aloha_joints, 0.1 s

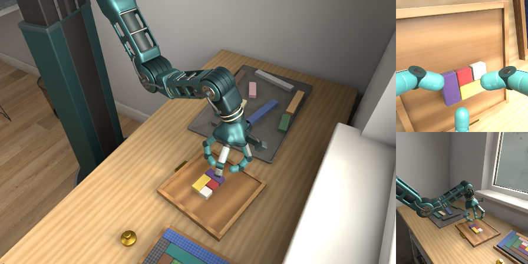R joints 28 34 85 10 -91 118, 532 -288 824, -9 -44 -89, -85 -43 30, 48, tips 0 -32 136, 28 16 137, -28 16 136. Torso joints 587. Base. Camera 635 -785 1473, -23 67 -70, 95 32 0
[0.483, 0.592, 1.477, 0.168, -1.595, 2.058, 0.32, 0.000, -0.032, 0.136, 0.028, 0.016, 0.137, -0.028, 0.016, 0.136, 0.587, 0.000, 0.000, 0.000]

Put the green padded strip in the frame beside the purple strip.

[0.431, 0.628, 1.436, 0.101, -1.694, 1.717, 0.32, 0.000, -0.033, 0.137, 0.028, 0.016, 0.137, -0.029, 0.016, 0.136, 0.587, 0.000, 0.000, 0.000]
